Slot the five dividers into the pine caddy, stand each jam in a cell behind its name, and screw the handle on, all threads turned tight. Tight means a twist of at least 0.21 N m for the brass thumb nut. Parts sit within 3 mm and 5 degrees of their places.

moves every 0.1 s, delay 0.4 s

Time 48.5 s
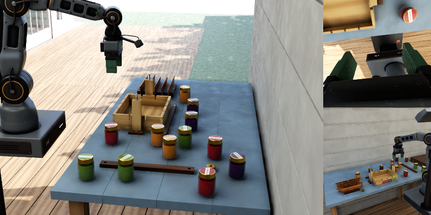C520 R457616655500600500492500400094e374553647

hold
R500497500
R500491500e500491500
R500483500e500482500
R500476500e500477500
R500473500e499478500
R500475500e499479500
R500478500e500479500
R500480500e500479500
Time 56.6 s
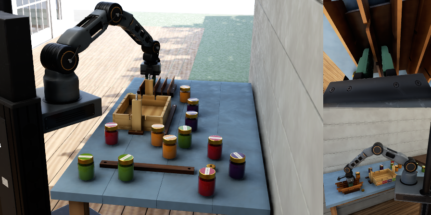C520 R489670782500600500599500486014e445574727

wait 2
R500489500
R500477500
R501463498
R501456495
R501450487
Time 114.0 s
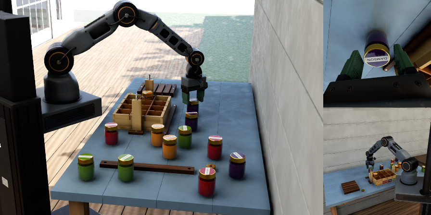C520 R537663697500600500415500447058e467568684

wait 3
R500501500
hold
hold
R500490500
R498477499
R489463496500499499500
R477458492500498500500
R465462488500498500500
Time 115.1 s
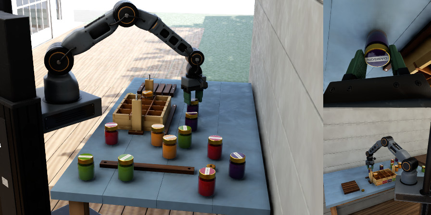C520 R537663697500600500415500447048e466567684

R455472485500498500500
R449483483500497501500
R446489482
R445493481499498501500
R445495481499498500500
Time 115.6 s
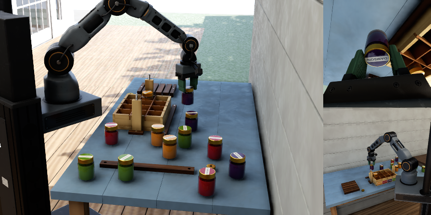C520 R526645693501600501416501445048e452550681

R446497482500498500500
R449500483500498501500
R459504486500498501500
R471508490
R485506495
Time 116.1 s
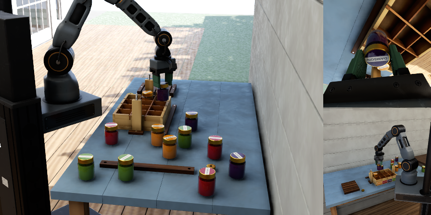C520 R498641684501600500419501442048e430537676

hold
hold
hold
R500504501
R501510501
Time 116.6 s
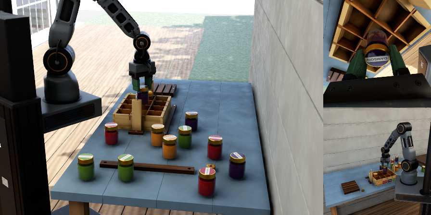C520 R482643679501600500420501440048e422535674

R501517501
R500521501
R500525500
R500527500
R500522500
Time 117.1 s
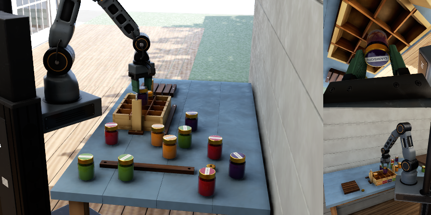C520 R483646679500600500420500440048e426536675

R499515500500500500510
R499507500
hold
hold
hold
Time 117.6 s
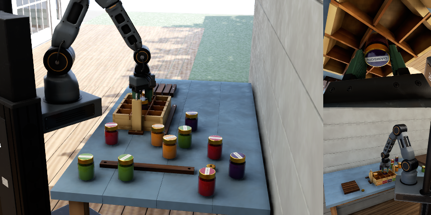C520 R483659680500600500420500440048e435540675

hold
hold
hold
R500489500
R500477499500500500506
R499465496500499500500
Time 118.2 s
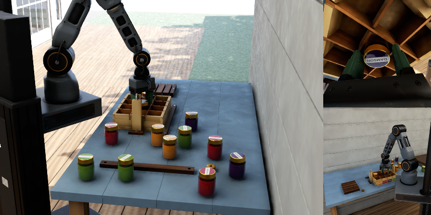C520 R483660679500600500420500440058e436540675

R496458492
R491456481500498500500
R486461470
R482472459500498501500
R479482454
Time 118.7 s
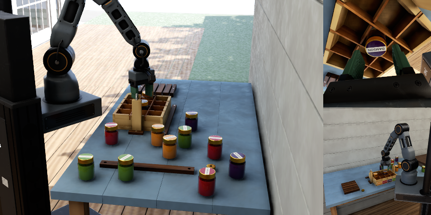C520 R482647678500600500421501439059e424535674

R477492450499498500500
R476499449
R476504449499498500500
R476508449
R477514450499498501500
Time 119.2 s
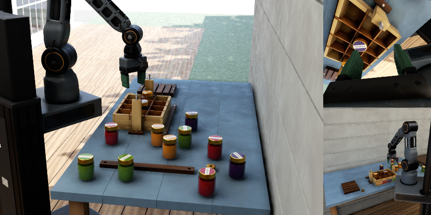C520 R472633658501600501423501437064e407532672

R478522454
R483533463
R486540472499499500500
R492538483499498500500
R495530492
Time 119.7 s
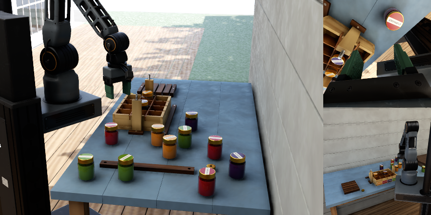C520 R460639632500600501425501434064e409532668

R498517498
hold
R500501500500500500500
hold
hold
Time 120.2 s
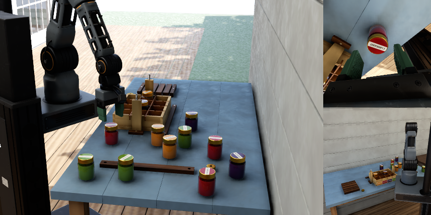C520 R456655624500600500426500433064e420536656

R500504500
R500508500
R500511500
R500512500
R500513501
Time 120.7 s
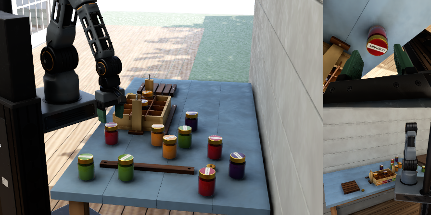C520 R456656624500600500426500433064e421536656

R500514500
R500509500
hold
hold
R500500500500500500476
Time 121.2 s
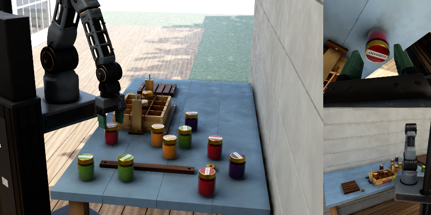C520 R457662624500600500426500433064e425539651

hold
hold
hold
hold
hold
hold
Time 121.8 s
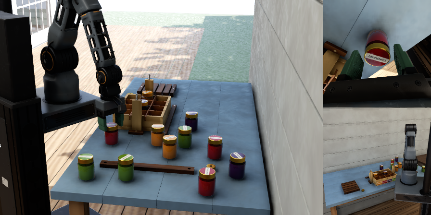C520 R456663624500600500426500433055e426539651

R500500500500500500492
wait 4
R500489500
R500476500
R501462502
R502453503500501500500
R503448506
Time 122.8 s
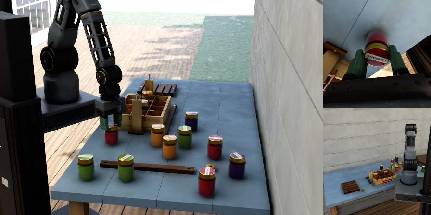C520 R456663624500600500426500433047e425539652

R504447510500501500500
R507449517500501500500
R511451524
R514460533501502501500
R517469540
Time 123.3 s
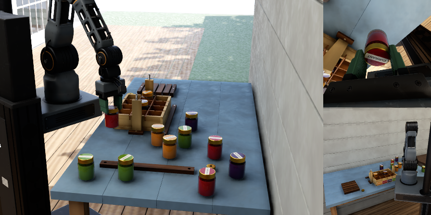C520 R457641626500600500425500434047e409532667

R519481547501501500500
R520492550500501499500
R520502552
R520508552501502500500
R521511552
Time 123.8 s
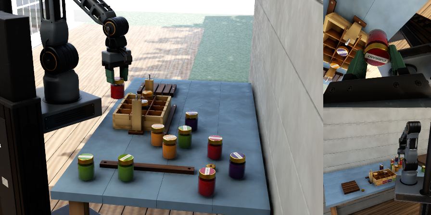C520 R464620642499600500423499436047e396532676

R521513551501501500500
R520515551501501500500
R519516550
R518520548501502500500
R517523543
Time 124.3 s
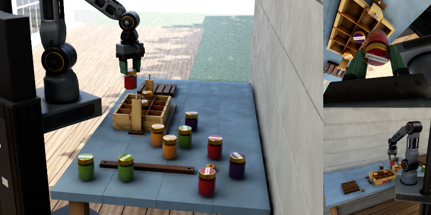C520 R474622668500600499422500437047e402532673

R512524531
R507522518
R502513508
R501505503500501500500
hold
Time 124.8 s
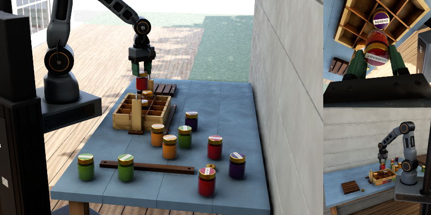C520 R484632691500600500421500439047e418534677

hold
R501504500
R501509501
R501515501
R500520500
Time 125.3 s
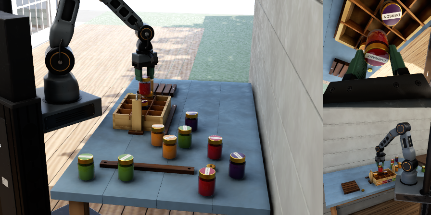C520 R485637695500600500420500440047e421535678

R499527499
R499531500
R500531500
R500527500500500499500
R500520500
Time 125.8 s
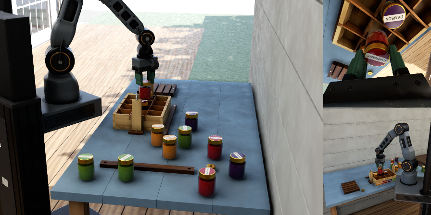C520 R485645695500600500420500440047e428537680

R499513500500500500511
R500506500
hold
R500503500
hold
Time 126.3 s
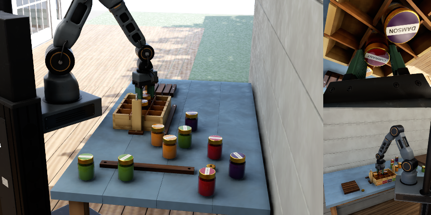C520 R485659695500600500420500440047e437541682

hold
hold
hold
R500489500
R502479498500499500505
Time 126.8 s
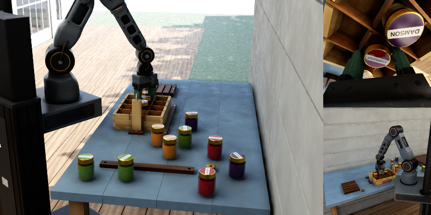C520 R485660695500600500420500440058e438541682

R514477489500496500500
R529482478500492500500
R540489470500490500500
R543495466500489500500
R544499465500489500500
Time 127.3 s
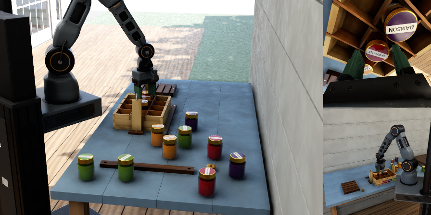C520 R487653693500600500422500438058e434539680

R545501465499488500500
R545502465499488500500
R545502466500489499500
R544504466500489499500
R541506468500490500500
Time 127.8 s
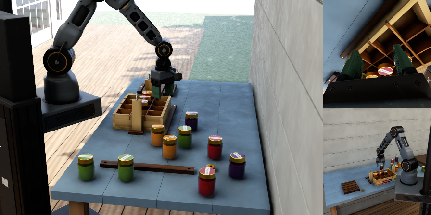C520 R509650676500600500435500424063e445545674

R533509475499491500500
R522511483499494499500
R511508492500497499500
hold
hold
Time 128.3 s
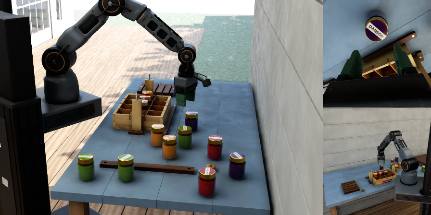C520 R530652659499600500450500413063e459557666

hold
hold
R500504499
R500508499
R500512499
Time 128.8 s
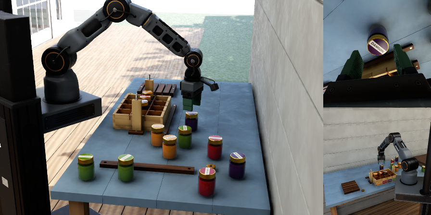C520 R533654657500600500453500412063e462560665

R500513500
R500515500
R500515500
R500510500
hold
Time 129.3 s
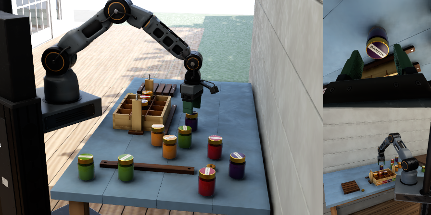C520 R533659657500600500453500412063e463562665

hold
R500500500500499500476
hold
hold
hold
hold
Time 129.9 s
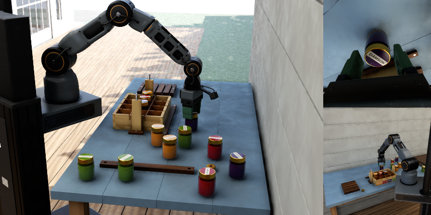C520 R533663657500600500453500412063e465564665

hold
hold
hold
hold
hold
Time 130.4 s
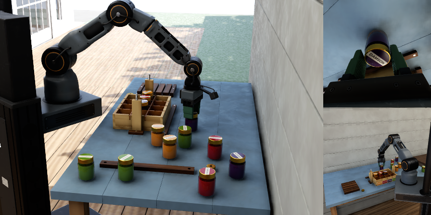C520 R533663657500600500454500411047e465564665

R499490500
R498478501499498500500
R490467506499495500500
R481462512500492500500
R470464517500490500500
R463468521500489500500
R459474523500489501500
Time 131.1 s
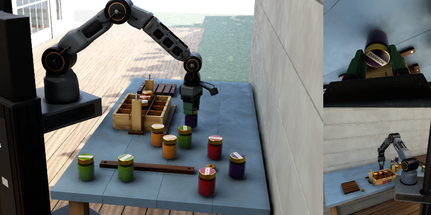C520 R531655658500600500456500410047e461559666

R458478524500489501500
R457481524500490501500
R459484523501491500500
R467492519501492500500
R477500513500494501500
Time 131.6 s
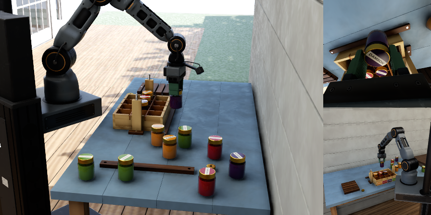C520 R513640669500600499474499403047e443543671

R489502507
R496501502500499500500
hold
hold
R501503500
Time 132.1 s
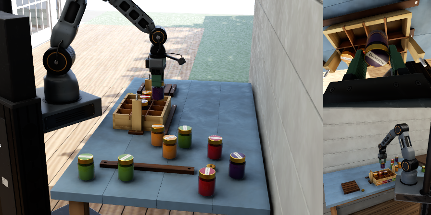C520 R498637677500600499486499401047e430537674

R501509501
R500515501
R500520500
R499527500
R500532500
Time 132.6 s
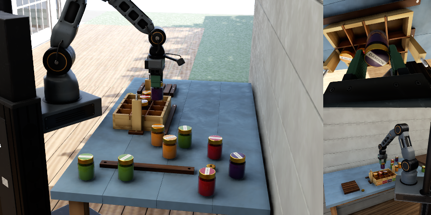C520 R498639677500600500486500401047e431538674

R500531500
R499527500
R499520500
R500513500500500500511
R500506500
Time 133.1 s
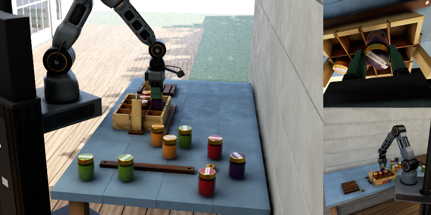C520 R498653677500600500486500401047e440542674

hold
hold
hold
hold
hold
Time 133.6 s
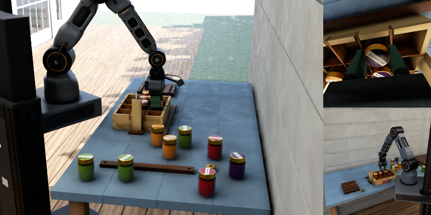C520 R498659677500600500486500401047e444544674

hold
R500491500
R501482498500499500500
R506478486500495500500
R512481473500490500505
R518488462500486500500
